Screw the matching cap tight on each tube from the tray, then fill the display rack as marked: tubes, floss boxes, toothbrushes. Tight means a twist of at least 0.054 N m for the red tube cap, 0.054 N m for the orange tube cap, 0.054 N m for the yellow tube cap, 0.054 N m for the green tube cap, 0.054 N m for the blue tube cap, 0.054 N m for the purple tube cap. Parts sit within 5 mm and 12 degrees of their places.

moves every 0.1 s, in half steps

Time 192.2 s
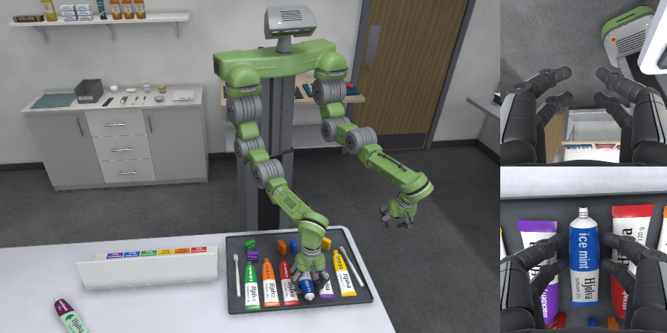C533 R546743440500600492400500492045t518470646i518531646m482531647r482469646e515680516 L632723497502592539400500505028t518522646i518478646m482478646r482522647e604663546

R499508503t500504500i500496500m500495500r500504500
R499504503
R499500503t500504500i500496500m500495500r500504500
Rt500504500i500496500m500499500r500499500
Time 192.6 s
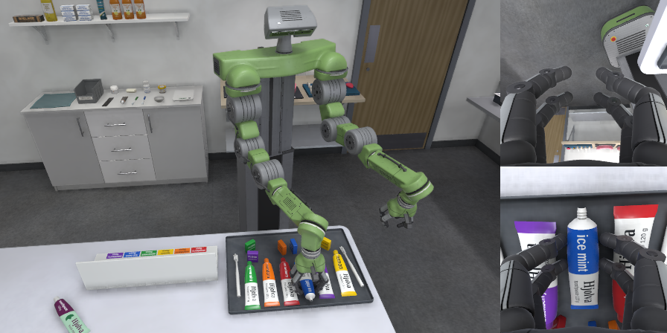C533 R546745440500600492400500492037t518474646i518527646m482527647r482472646e515681516 L632723497502592539400500505028t518522646i518478646m482478646r482522647e604663546

Ri500496500m500501500
Rt500501500m500495499r500504499
Rt500505498i500491497m500487496r500512497
Rt500510497i500485495m500480494r500519495
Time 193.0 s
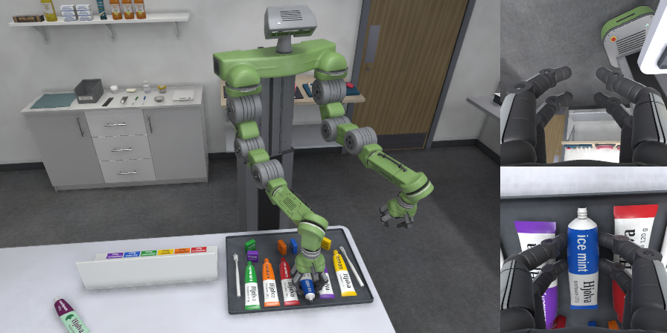C533 R546745440500600492400500492031t518476646i518523646m482525646r482473646e515681516 L632723497502592539400500505028t518522646i518478646m482478646r482522647e604663546

Rt500511497i500484495m500481494r500519495
Ri500486496
Rt500510497
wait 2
R499476503 L477514507
R500456504501496497500 L449530510
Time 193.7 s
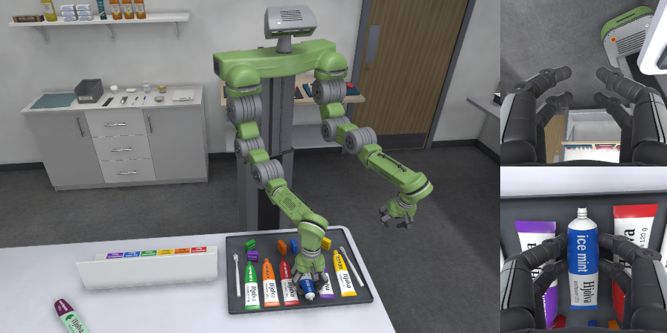C533 R546743440500600492400500492029t518477646i518522646m482525646r482473646e515680517 L630725498502592538400500504028t518522646i518478646m482478646r482522647e603664547

R505448509505476488500 L420540514497500499500
R510452515508452476500 L399538518496500500500
R515456517508434467500 L387534520496500500500e449532533
R519460519505426461500 L384524519496500502500e450524530
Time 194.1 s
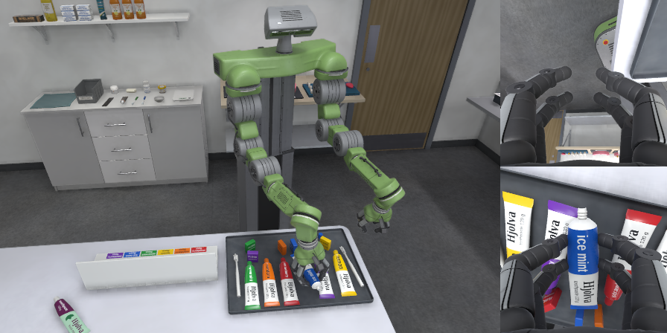C533 R549733443517599499409515463029t518477646i518522646m482525646r482473646e511677516 L610733501502593536400501505028t518522646i518478646m482478646r482522647e593671554

R521464519500424455500e477502485 L386516518
R521466519494426454500e476508483 L385508516503498501500
R521468519488430450500 L383500517504498500500e455494505
R523468518482432448500 L387490516505500502500e457488500
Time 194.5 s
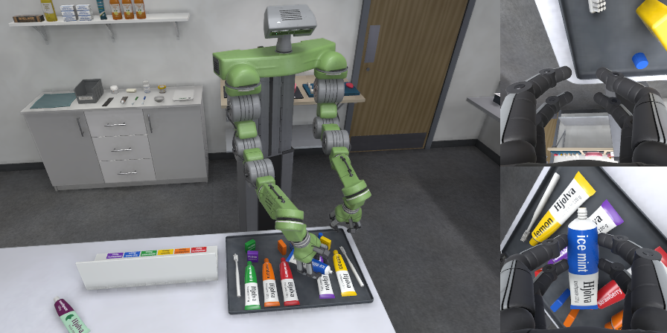C533 R554725447546588512450536421029t518477646i518522646m482525646r482473646e506678514 L585735504502593536400501504028t518522646i518478646m482478646r482522647e583672559

R522472520479434446500 L399486518e463488499
R522468520475438443500 L417480513e470486498
R523468522471444443500 L454488510503498501500
R527464522465448441500 L487494505
